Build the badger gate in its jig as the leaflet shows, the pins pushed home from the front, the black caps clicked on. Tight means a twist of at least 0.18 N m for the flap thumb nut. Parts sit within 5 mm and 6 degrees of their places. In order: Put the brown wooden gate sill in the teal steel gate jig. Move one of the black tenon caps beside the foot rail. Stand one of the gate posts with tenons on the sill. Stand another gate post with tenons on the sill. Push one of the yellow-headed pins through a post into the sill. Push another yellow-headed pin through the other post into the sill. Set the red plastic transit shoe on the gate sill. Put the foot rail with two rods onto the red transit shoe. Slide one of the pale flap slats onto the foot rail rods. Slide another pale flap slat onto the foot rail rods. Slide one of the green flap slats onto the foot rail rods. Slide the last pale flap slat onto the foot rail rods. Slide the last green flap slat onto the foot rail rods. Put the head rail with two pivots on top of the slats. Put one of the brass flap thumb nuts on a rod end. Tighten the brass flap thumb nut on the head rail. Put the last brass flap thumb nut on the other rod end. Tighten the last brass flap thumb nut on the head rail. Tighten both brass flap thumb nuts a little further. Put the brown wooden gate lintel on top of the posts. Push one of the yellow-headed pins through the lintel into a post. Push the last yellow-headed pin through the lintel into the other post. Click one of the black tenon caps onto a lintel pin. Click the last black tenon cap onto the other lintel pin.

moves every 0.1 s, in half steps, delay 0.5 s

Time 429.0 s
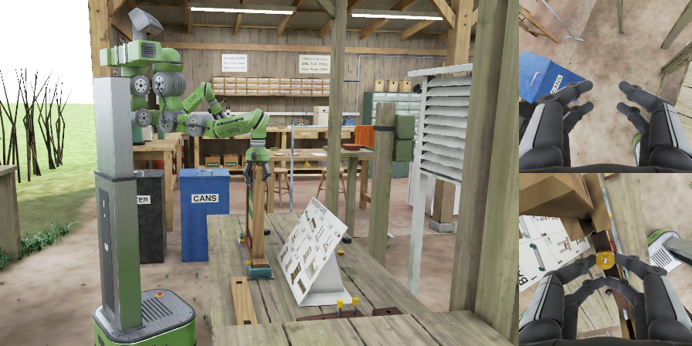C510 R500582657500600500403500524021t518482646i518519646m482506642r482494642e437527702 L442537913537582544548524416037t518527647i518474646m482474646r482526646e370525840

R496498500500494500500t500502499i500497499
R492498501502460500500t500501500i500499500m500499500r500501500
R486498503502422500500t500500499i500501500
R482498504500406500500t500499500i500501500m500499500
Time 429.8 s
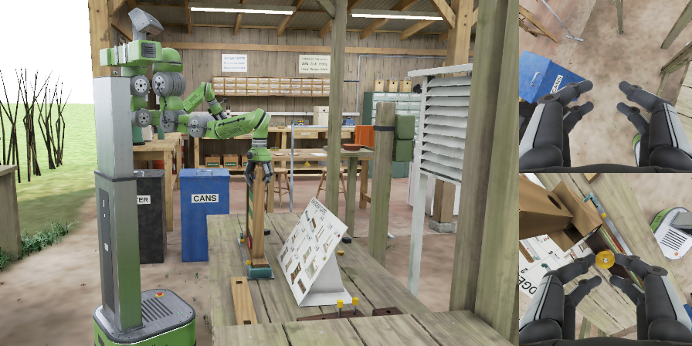C510 R500582657499600500407499537024t519480647i518520647m482513645r482486645e438528701 L442537913537582544548523416037t518527647i518474646m482474646r482526646e370525840

R485498492500410500500
R489498493500444500500m500505501r500495501
R496498496500480500500m500503501r500497501
R498498500
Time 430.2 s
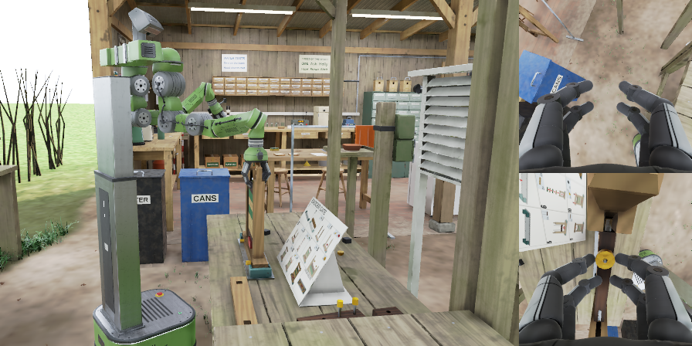C510 R497582657500600500406500465029t519478647i518522647m482514645r482486645e435526703 L441537913537582544548523416037t518527647i518474646m482474646r482526646e370525840

hold
Rt500503499i500496499m500498500r500502500
R496498502500502498500t500506500i500494500m500495500r500504500
R496498502500504498500t500505500i500495500r500504500
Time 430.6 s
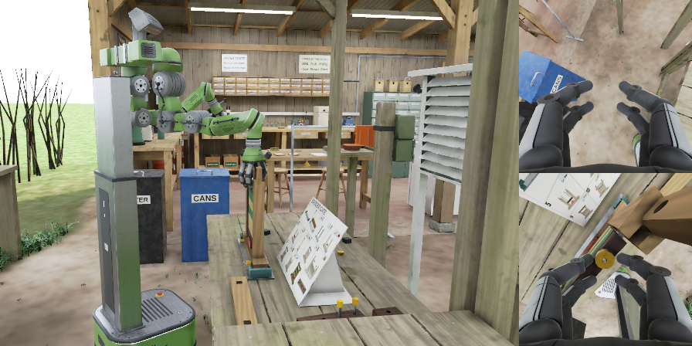C510 R495582656500600500436500423033t519475647i518525647m482523646r482478646e434524703 L442537913537582544548523416037t518527647i518474646m482474646r482526646e370525840

Rt500506498i500490497m500491497r500509497
R498498502500510500500t500514494i500478490m500479491r500522491
R502498504500540500500t500519492i500472487m500474488r500526488
R507496507500572500500t500517493i500475489m500483492r500518492
R509496507500590500500t500515494i500478491m500491497r500509497
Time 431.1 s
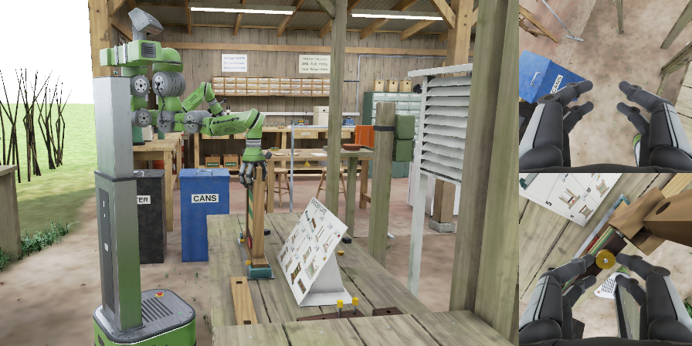C510 R495582656500600500436500423028t519478646i518522647m482522646r482478646e434524703 L442537913537582544548523416037t518527647i518474646m482474646r482526646e370525840

R511496507500596498500t500512496i500483494m500497500r500503500
R510496503500598498500t500509497i500488496m500500501r500499501
R512496501500596500500t500506499i500491498m500503502r500497502e514504497
R512496499500596500500t500505499i500493498m500505502r500495502
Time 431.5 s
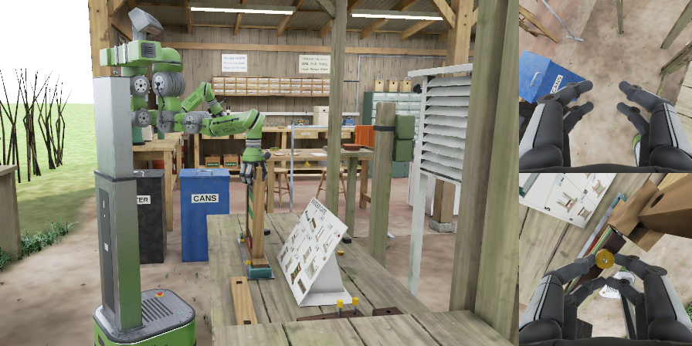C510 R496583656500600500426500433021t519481646i518518646m482506641r482494641e434525703 L441537913537582544548523416037t518527647i518474646m482474646r482526646e370525840

R510498497500590500500t500504499i500494498m500506502r500494502
R504498498500556500500t500503499i500495499m500506502r500495502
R500498498500520500500i500496499r500496501
Rt500502499i500497499m500503501r500497501
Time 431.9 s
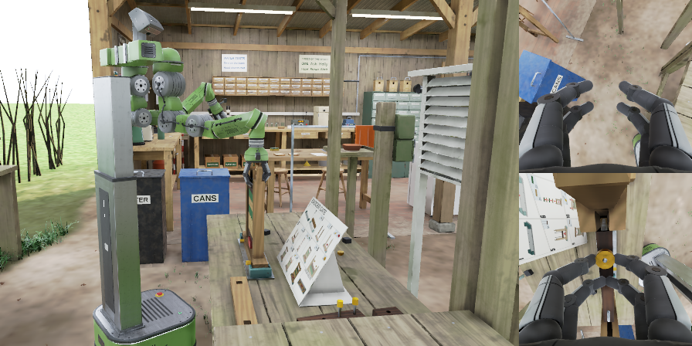C510 R498583658500600500400500498021t518481646i518518646m482507642r482493642e436528703 L442537913537582544548523416037t518527647i518474646m482474646r482526646e370525840

Rm500503501r500497501
R494498501500494500500t500501499i500498499m500502500
R490498503500460500500t500501500i500499500m500499500r500501500
R486498505500424500500t500500501i500501500
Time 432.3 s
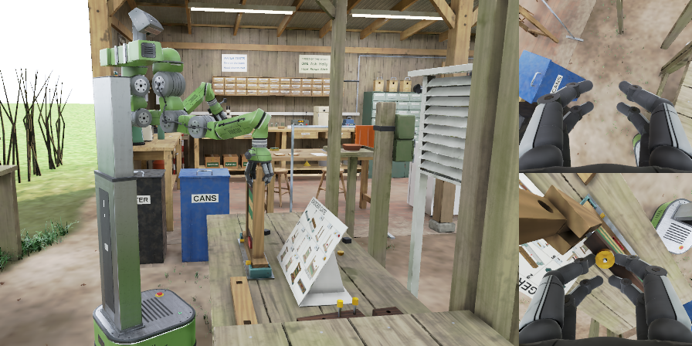C510 R501582657500600500416500554023t518481647i518519647m482512645r482488645e438529701 L442537913537582544548523416037t518527647i518474646m482474646r482526646e370525840

R482498504500406498500t500499500m500500499r500500499
R482498502500402498500t500498500i500502500m500502500r500498500
R482498500500402500500t500498500i500502500m500503500r500497500
R483498496500404500500t500496500i500504500m500505500r500495500
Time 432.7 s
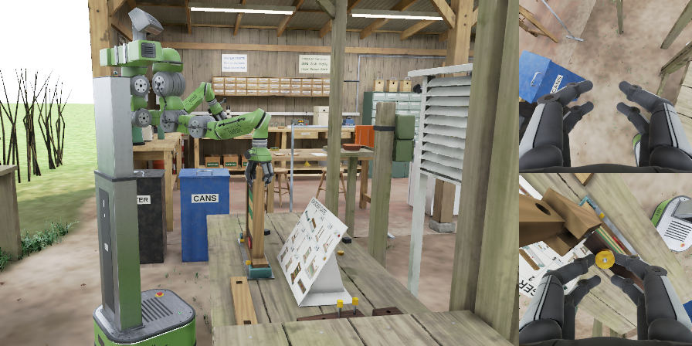C510 R501582657500600500416500554024t518480646i518519647m482516646r482484646e438529701 L441537913537582544548523416037t518527647i518474646m482474646r482526646e370525840

R485498494500404500500t500498500i500503500m500507501r500493501
R485498492500410500500m500506501r500494501
R489498493500444500500
R496498498500480500500m500502501r500497501
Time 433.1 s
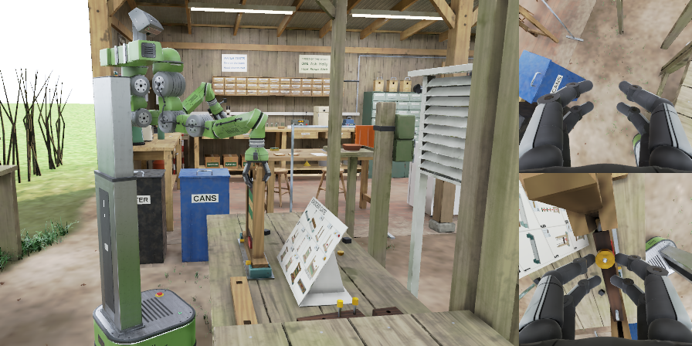C510 R498582658501600500400501493027t518478647i518521647m482515645r482485645e435527703 L442537913537582544548523416037t518527647i518474646m482474646r482526646e370525840

Rm500502500r500498500
Rm500501500
Rt500504500i500496500m500497500r500503500
R498498498498502500500t500504499i500495499m500496499r500504499
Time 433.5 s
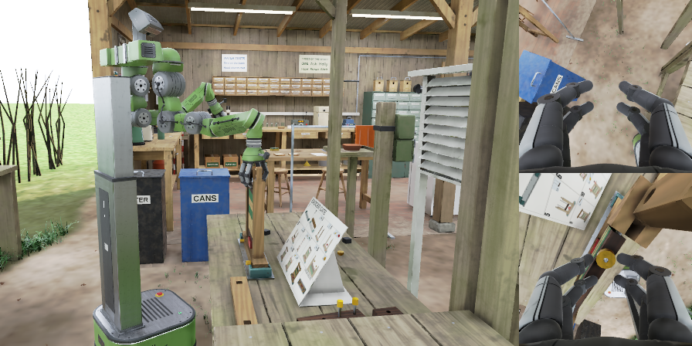C510 R495582656500600500429500429033t518476647i518525647m482522646r482478646e434524703 L442537913537582544548523416037t518527647i518474646m482474646r482526646e370525840

Rt500512496i500482494m500483495r500517495
R496496500500502500500t500502500i500497500m500497500r500503500
R498496500500510500500t500509497i500488496m500491497r500510497
R502498504500542500500t500519492i500474488m500481491r500519491
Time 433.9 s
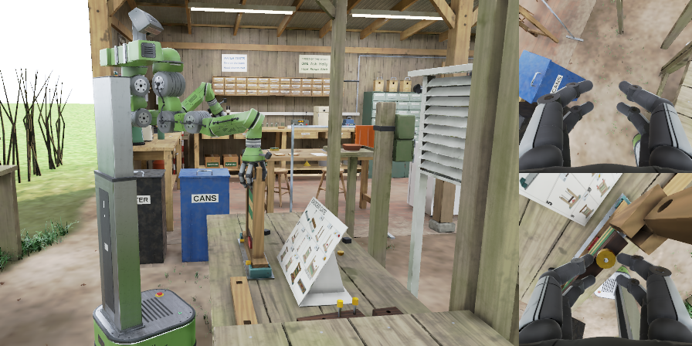C510 R495583656500600500436500423033t518476647i518525647m482524646r482476646e434524703 L442537913537582544548523416037t518527647i518474646m482474646r482526646e370525840

R505498508500574500500t500524489i500467483m500474486r500526486
R509496507500590498500t500519492i500474488m500487494r500513494e508508501
R511496505500594498500t500516494i500478491m500494498r500506498
R510496503500596500500t500511497i500484495m500499501r500501501
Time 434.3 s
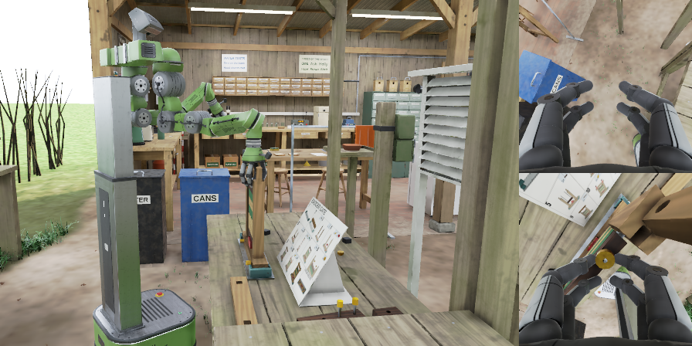C510 R495582656500600500434500425024t518480646i518520647m482515645r482485645e434524703 L442537913537582544548523416037t518527647i518474646m482474646r482526646e370525840

R512496501500598500500t500509498i500488497m500502502r500498502
R512496499500596500500t500507498i500490497m500505502r500495502
R510498497500590500500t500505498i500492498m500506502r500494502
R504498498498556500500t500504499i500493498m500506502r500494502
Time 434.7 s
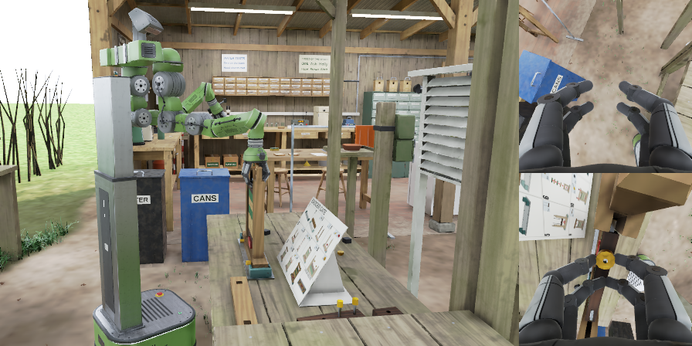C510 R497583657500600500404500470021t518482646i518519646m482506641r482494641e435526703 L442537913537582544548523416037t518527647i518474646m482474646r482526646e370525840

R500498500500520500500t500504499i500495499m500505502r500495502
Rt500503499m500504501r500496501
R496498500i500496499m500503501r500497501
R494498501500492500500t500502499i500497499
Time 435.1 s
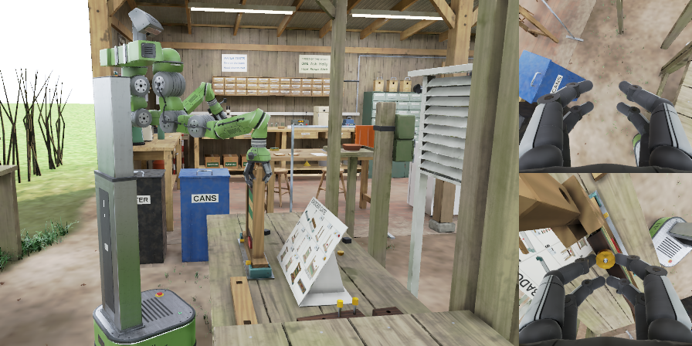C510 R500582657499600500409499541022t518481647i518520647m482509643r482491643e438528701 L442537913537582544548523416037t518527647i518474646m482474646r482526646e370525840

R490498503500460500500t500501500i500499500m500499500r500501500
R486498505500424498500t500499500i500501500
R482498504500406498500i500502500m500500499r500500499
R482498500498404500500t500498500i500502500m500502500r500498500
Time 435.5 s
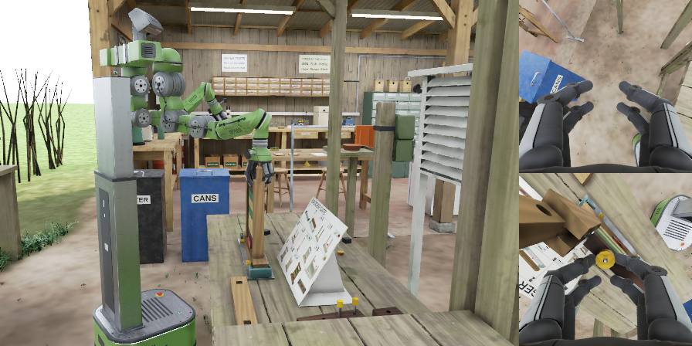C510 R501582657499600500417499556024t518480647i518520647m482515645r482485645e439529701 L441537913537582544548523416037t518527647i518474646m482474646r482526646e370525840

R482498498500404500500t500497500i500503500m500503500r500497500
R483498496500404500500t500496500i500504500m500506501r500494501
R485498493500404500500t500497500i500502500m500506501r500494501
R487498493500410500500m500506501r500494501
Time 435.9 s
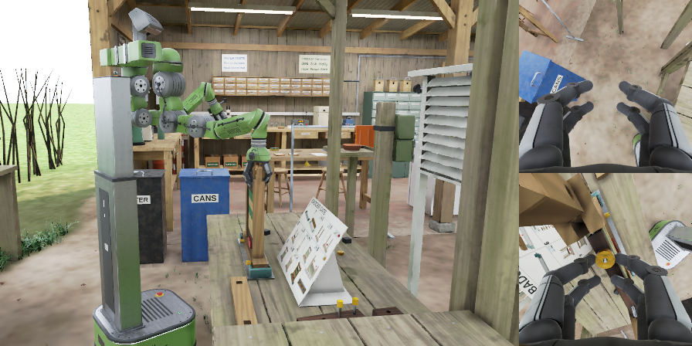C510 R500582657500600500402500520025t518480647i518521647m482515645r482485646e437528702 L442537913537582544548523416037t518527647i518474646m482474646r482526646e370525840

R489498495500442500500e496484500 Le502502500
hold
Rt500501499
Rm500501500r500499500
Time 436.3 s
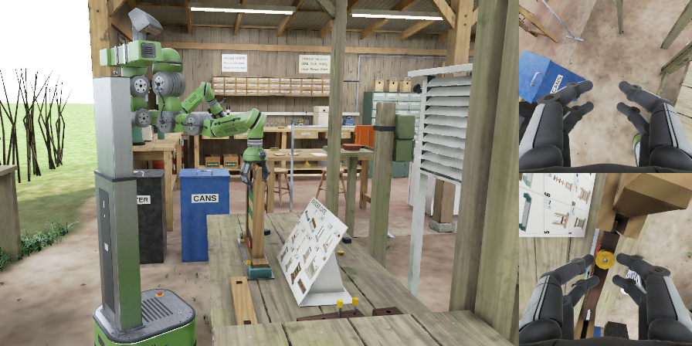C510 R496582657500600499414500450033t518476647i518524647m482519646r482481646e435526703 L441537913537582544548523416037t518527647i518474646m482474646r482526646e370525840

R498498500t500504499i500496499m500498500r500502500
Rt500504500i500494499m500496500r500504500
R498498500500502500500t500504500
Ri500495499m500496499r500504499
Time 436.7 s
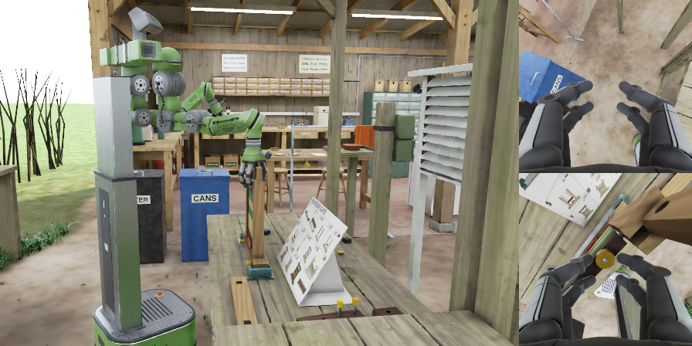C510 R495582656500600500436500423034t518475647i518525647m482523646r482476646e433523703 L442537913537582544548523416037t518527647i518474646m482474646r482526646e370526840

R498498502500510500500t500512496i500481493m500482494r500518494
R500498504500540500500t500522490i500468484m500470485r500531485
R505498508500574500500t500526487i500463479m500468482r500532482
R509498507500590498500t501521490i500469484m500484491r500516491
R511498507500596498500t501519493i500473488m500488495r500512495
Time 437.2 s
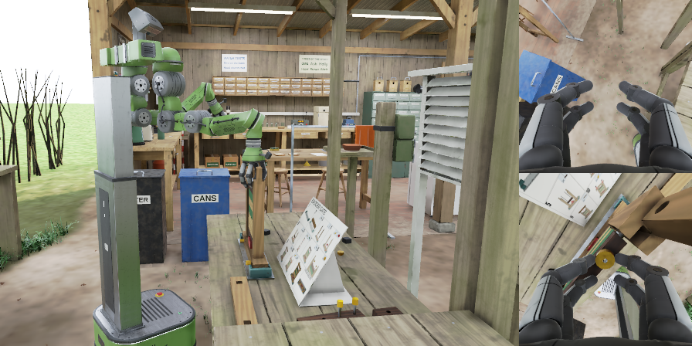C510 R495582656500600500435500424026t518479646i518521647m482520646r482480646e434523703 L442537913537582544548523416037t518527647i518474646m482474646r482526646e370526840

R513496505500598500500t500516495i500476491m500491497r500509497
R512496501500596500500t500514495i500478492m500493498r500507498
R512498499500596500500t500511496i500482494m500497499r500503499
R510498497500590498500t500509497i500487495m500501500r500499500
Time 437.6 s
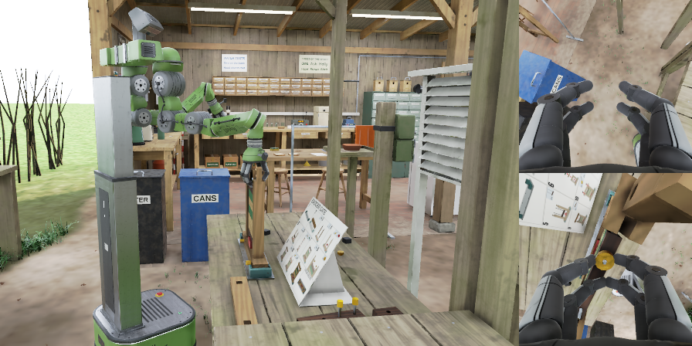C510 R496583657500600500411500454020t518482645i518518645m482505640r482495640e434525703 L442537913537582544548523416037t518527647i518474646m482474646r482526646e370526840

R506498497500556498500t500506498i500490497m500504501r500496501
R500498500500520500500t500505499i500492498m500505502r500495502
R496498500t500504499i500494498m500506502r500494502
R496498500t500503499i500495499m500505502r500495502
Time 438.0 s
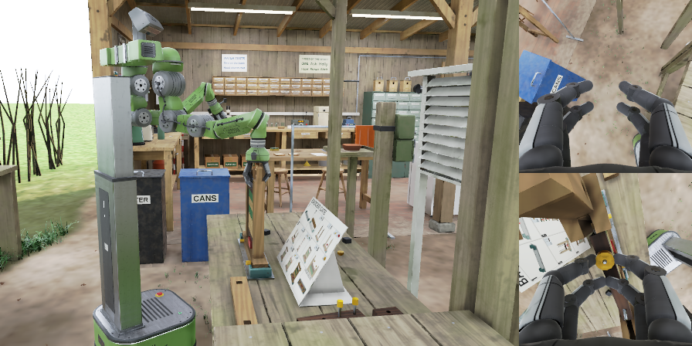C510 R500583657500600500403500524021t518481646i518518646m482506642r482494642e437528702 L442537913537582544548523416037t518527647i518474646m482474646r482526646e370526840

R496498500500492500500t500502499i500496499m500503501
R492498503500460500500t500501500i500499500m500499500r500501500
R486498505500424500500t500499500i500501500m500497499r500503499
R482500504500406500500m500499499r500502499
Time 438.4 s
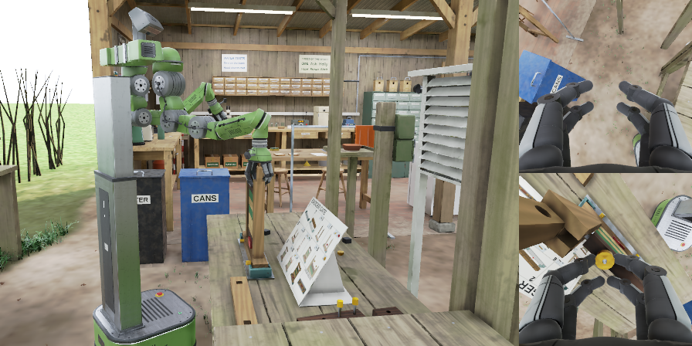C510 R501582657500600500417500556022t518480647i518519647m482510643r482490644e439529701 L441537913537582544548523416037t518527647i518474646m482474646r482526646e370526840

R482500500500402500500t500498499i500501499m500501499r500499499
R482498498502404500500t500498500i500502500m500503500r500497500
R483496496500404500500t500496500i500504500m500507501r500493501
R483498494500402500500t500498500m500508502r500491502
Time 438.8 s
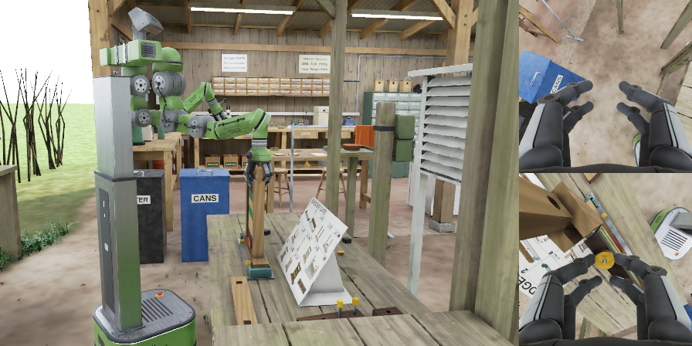C510 R500582657500600500407500538024t518479647i518520647m482513645r482487645e438529701 L442537913537582544548523416037t518527647i518474646m482474646r482526646e370526840

R485498493500410500500m500508502r500491502
R489498495500444500500m500506502
R496498498500480500500m500504501r500496501
hold
